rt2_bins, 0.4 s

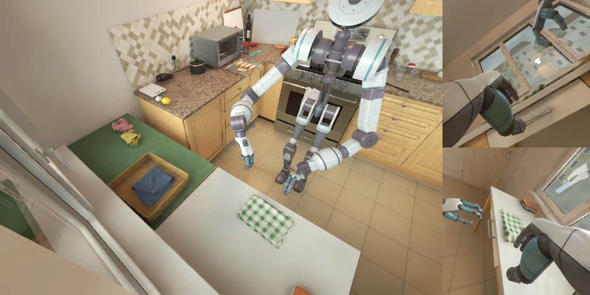R 766 -163 920, 9 0 -100, 57 82 5, 53, tips 22 21 154, 30 95 154, 6 95 154. L 686 102 741, 90 0 -44, -44 -1 -90, 51, tips 22 -22 154, 30 -94 155, 6 -94 155. Base. Camera 1465 237 1859, -54 -45 -71, -62 79 -4

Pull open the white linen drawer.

0 128 128 128 128 128 128 141 128 128 128 128 128 128 128 128 128 148 125 108 128 116 128 183 128 122 128 128 135 128 128 134 128 128 128 128
